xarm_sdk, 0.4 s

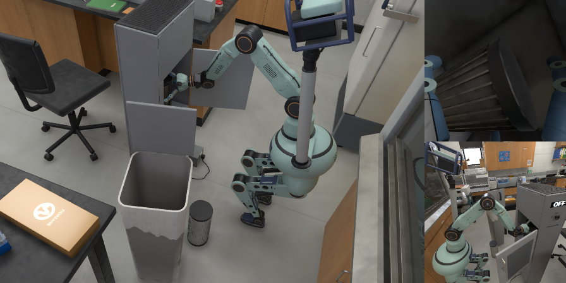R 683 19 804, 92 33 -22, 40 -78 49, 142, tips 0 -98 135, 84 49 138, -84 49 138. Camera 21 1307 1869, 18 -68 -71, -93 -35 10
arm.set_servo_cartesian([683.3, 19.0, 804.2, 114.4, -57.7, 89.1])
arm.set_gripper_position(850)
arm.move_thumb(0.0, -98.1, 134.8)
arm.move_index(83.7, 48.5, 138.1)
arm.move_middle(-83.7, 48.5, 138.1)

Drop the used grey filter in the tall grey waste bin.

arm.set_servo_cartesian([687.6, 20.3, 804.2, 114.4, -57.7, 89.0])
arm.move_thumb(0.0, -101.5, 133.6)
arm.move_index(89.7, 51.6, 133.2)
arm.move_middle(-89.7, 51.6, 133.2)
